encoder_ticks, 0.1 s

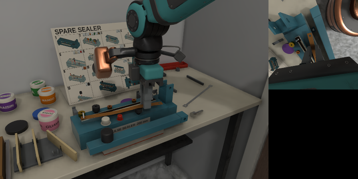R joints -18 -7 126 0 61 -74, 519 144 83, 0 0 -100, -100 -3 0, 14. Camera 33 313 379, 86 -24 -45, -27 -96 0
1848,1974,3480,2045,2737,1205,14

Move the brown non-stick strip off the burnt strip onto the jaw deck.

1848,1974,3480,2045,2737,1205,29
